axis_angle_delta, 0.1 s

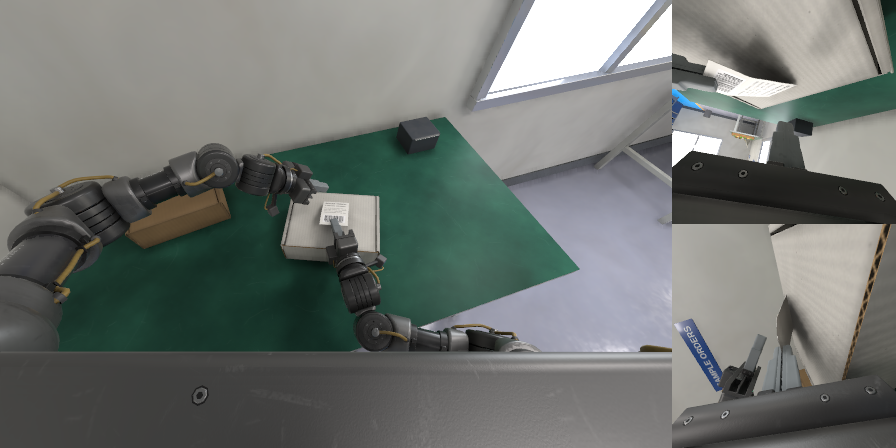R 495 4 123, 95 27 -15, -16 1 -99, 0. L 593 37 161, 39 -66 -64, 86 50 0, 0. Base. Head 0 57. Camera 120 1 710, 54 0 -84, 0 -100 0

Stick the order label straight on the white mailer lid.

right position: -0.5 0.1 -1.9; rotation: -0.04 0.99 0.10 0.5; gripper: 0.0
left position: -0.3 -2.4 -1.8; rotation: 0.19 -0.55 0.81 0.1
base: 0.0 0.0 0.0
head: 0.1 0.0
